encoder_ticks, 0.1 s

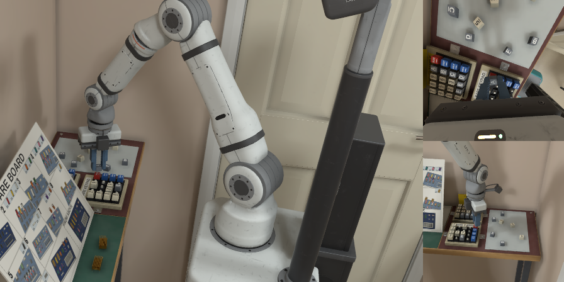R joints 26 32 115 0 33 33, 491 -207 60, 0 0 -100, -86 -51 0, 17. Torso joints 535. Base. Camera 120 1109 977, 4 -86 -51, -98 -12 13
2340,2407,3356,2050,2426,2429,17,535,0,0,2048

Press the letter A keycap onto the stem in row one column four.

2315,2398,3376,2049,2416,2659,0,535,0,0,2048
